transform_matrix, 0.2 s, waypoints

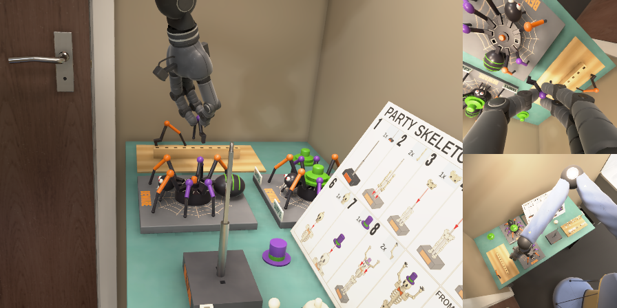R 786 -174 956, 35 1 -94, 14 99 7, 1, tips 0 -13 177, 15 11 178, -15 11 178. Base. Camera 20 -826 1276, 75 55 -37, 61 -79 8
matrix: -0.926 0.143 0.350 0.786 0.157 0.987 0.012 -0.174 -0.344 0.066 -0.937 0.956; gripper: 0.001; thumb: 0.000 -0.013 0.177; index: 0.015 0.011 0.178; middle: -0.015 0.011 0.178
base: 0.000 0.000 0.000

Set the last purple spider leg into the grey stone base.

matrix: -0.937 0.083 0.340 0.744 0.101 0.994 0.036 -0.187 -0.335 0.069 -0.940 0.952; gripper: 0.000; thumb: 0.000 -0.010 0.176; index: 0.015 0.010 0.178; middle: -0.015 0.011 0.177
